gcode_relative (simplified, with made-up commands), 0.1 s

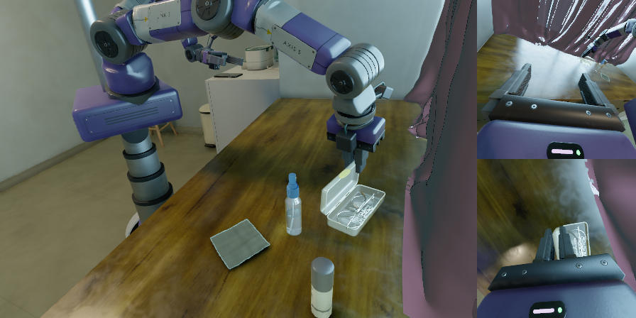R 388 -657 851, 28 16 -95, 32 -95 -7, 14. L 437 32 1004, 36 -92 -16, -90 -39 18, 94. Camera -50 -1037 1164, 35 82 -45, 89 -45 -11

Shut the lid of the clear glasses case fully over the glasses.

T1 G91 G1 X0.0 Y0.0 Z0.0 A0.0 B0.0 C0.0 S29.9
